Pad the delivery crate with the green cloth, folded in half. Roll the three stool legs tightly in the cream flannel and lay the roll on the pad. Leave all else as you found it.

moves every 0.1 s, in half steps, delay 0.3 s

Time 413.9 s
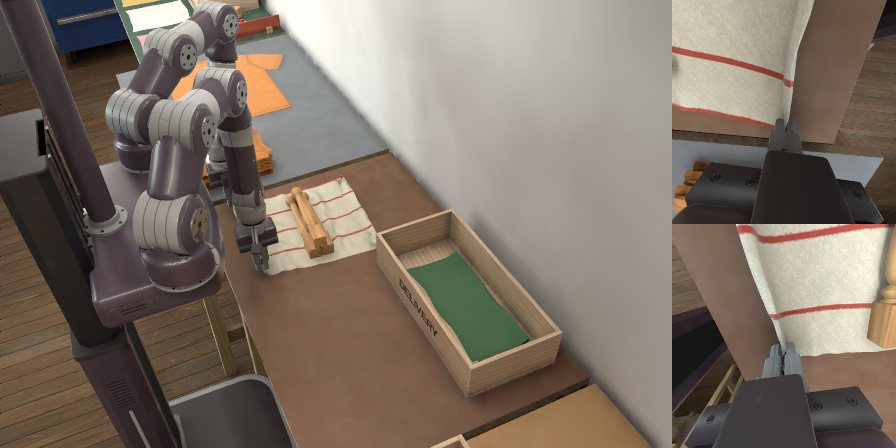C541 R437774526500600500594500533008e435645515 L411773591500600501405500470003e421646603

R550454511 L564454516
R556456511 L569456516498502499500
R560464512 L573464517
R565470515 L574472518500500500500
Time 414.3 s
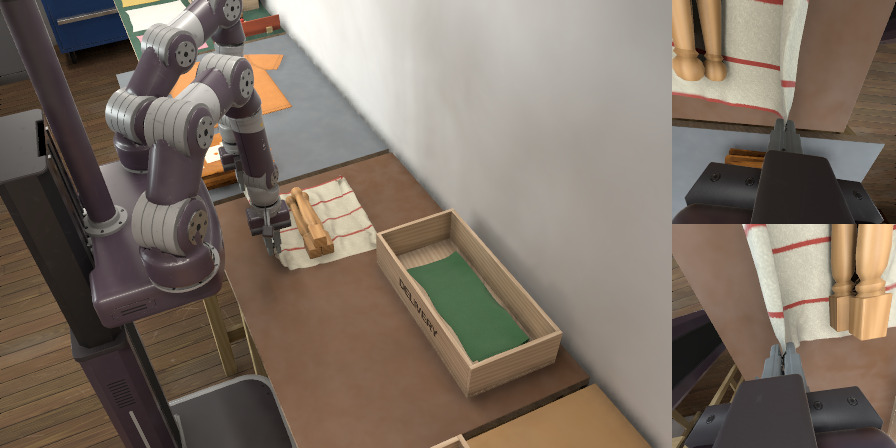C541 R447763528500600500595500530008e441637510 L423763594500600501405500470003e426634594

R573480517 L576480519
R577490517 L578488520
R575502516 L575500516
R569512516 L569512516
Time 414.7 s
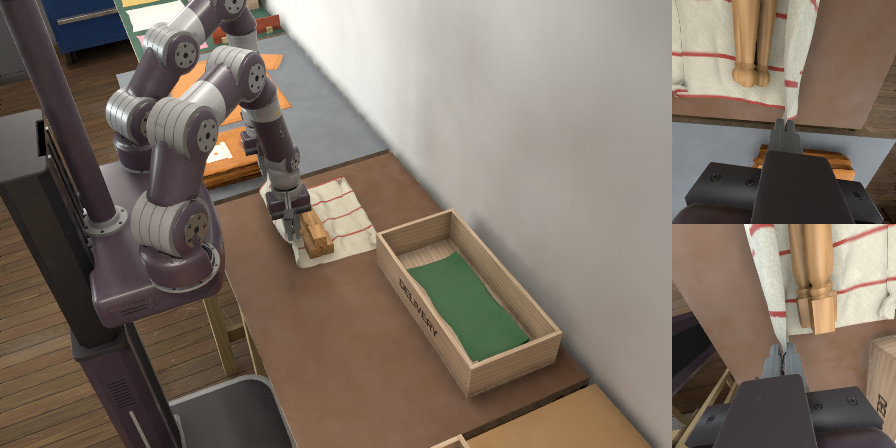C541 R460755532499600500595501530008e448634506 L439756598499600500405499470003e430630587

R559522514 L559522514
R549532513 L550532511
R533536509 L534540507
R520538504 L520546504
